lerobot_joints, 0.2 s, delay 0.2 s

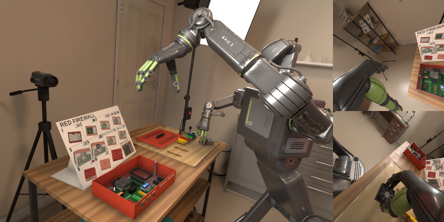R joints 90 137 -117 125 113 -57 -84, 131 -413 81, 0 0 -100, 55 83 0, 44, tips 15 18 124, 23 77 125, 6 76 125, -10 43 56, -22 42 51. L joints 111 23 -69 72 71 -98 45, 577 119 479, 0 0 -100, -100 0 0, 96, tips 15 12 123, 21 -106 124, 4 -106 125, -13 -107 122, -28 -104 102. Torso joints 443. Base. Camera 708 723 568, -25 -93 -25, -97 23 11
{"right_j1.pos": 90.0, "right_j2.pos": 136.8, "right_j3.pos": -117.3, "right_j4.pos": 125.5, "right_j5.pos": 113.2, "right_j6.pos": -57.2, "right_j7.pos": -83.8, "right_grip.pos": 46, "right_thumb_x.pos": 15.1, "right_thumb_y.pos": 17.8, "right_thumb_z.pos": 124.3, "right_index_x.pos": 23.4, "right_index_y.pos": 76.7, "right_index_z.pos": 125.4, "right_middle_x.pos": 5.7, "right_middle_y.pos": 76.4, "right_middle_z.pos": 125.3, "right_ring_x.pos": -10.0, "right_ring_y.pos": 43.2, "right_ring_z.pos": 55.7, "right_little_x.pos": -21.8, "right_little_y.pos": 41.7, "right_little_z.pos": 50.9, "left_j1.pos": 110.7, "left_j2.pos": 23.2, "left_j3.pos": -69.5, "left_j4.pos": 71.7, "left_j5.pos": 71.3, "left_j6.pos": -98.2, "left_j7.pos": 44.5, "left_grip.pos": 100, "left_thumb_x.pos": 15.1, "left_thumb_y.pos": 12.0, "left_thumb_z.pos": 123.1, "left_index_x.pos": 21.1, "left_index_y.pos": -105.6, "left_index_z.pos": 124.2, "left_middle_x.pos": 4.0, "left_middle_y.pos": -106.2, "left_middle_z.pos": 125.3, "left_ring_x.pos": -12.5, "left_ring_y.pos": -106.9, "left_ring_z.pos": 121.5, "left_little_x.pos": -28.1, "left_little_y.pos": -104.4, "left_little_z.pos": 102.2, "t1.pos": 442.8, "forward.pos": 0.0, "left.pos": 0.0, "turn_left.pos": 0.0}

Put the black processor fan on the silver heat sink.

{"right_j1.pos": 88.3, "right_j2.pos": 124.7, "right_j3.pos": -106.7, "right_j4.pos": 131.3, "right_j5.pos": 114.5, "right_j6.pos": -59.2, "right_j7.pos": -72.0, "right_grip.pos": 30, "right_thumb_x.pos": 17.1, "right_thumb_y.pos": 46.6, "right_thumb_z.pos": 116.4, "right_index_x.pos": 22.0, "right_index_y.pos": 62.6, "right_index_z.pos": 122.4, "right_middle_x.pos": 5.9, "right_middle_y.pos": 61.3, "right_middle_z.pos": 120.3, "right_ring_x.pos": -10.2, "right_ring_y.pos": 43.5, "right_ring_z.pos": 55.4, "right_little_x.pos": -21.5, "right_little_y.pos": 41.7, "right_little_z.pos": 51.0, "left_j1.pos": 110.7, "left_j2.pos": 23.0, "left_j3.pos": -69.5, "left_j4.pos": 71.6, "left_j5.pos": 71.2, "left_j6.pos": -98.2, "left_j7.pos": 44.5, "left_grip.pos": 100, "left_thumb_x.pos": 15.1, "left_thumb_y.pos": 12.0, "left_thumb_z.pos": 123.1, "left_index_x.pos": 21.1, "left_index_y.pos": -105.6, "left_index_z.pos": 124.2, "left_middle_x.pos": 4.0, "left_middle_y.pos": -106.2, "left_middle_z.pos": 125.3, "left_ring_x.pos": -12.5, "left_ring_y.pos": -106.9, "left_ring_z.pos": 121.5, "left_little_x.pos": -28.1, "left_little_y.pos": -104.4, "left_little_z.pos": 102.2, "t1.pos": 442.8, "forward.pos": 0.0, "left.pos": 0.1, "turn_left.pos": 0.0}
